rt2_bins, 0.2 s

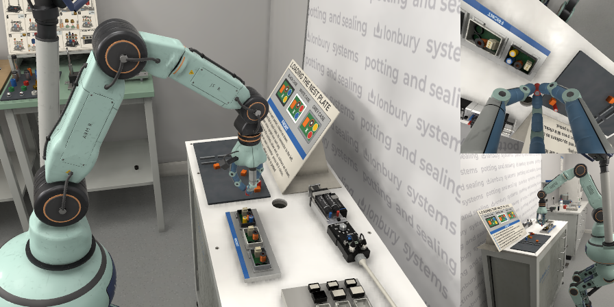R 431 69 93, 0 1 -100, -3 100 1, 8, tips 0 -12 146, 11 6 147, -10 6 147. Base. Camera 185 -920 845, 17 83 -53, 98 -20 0

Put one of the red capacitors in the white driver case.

0 125 91 128 128 128 128 255 128 128 128 128 128 128 128 128 128 128 128 128
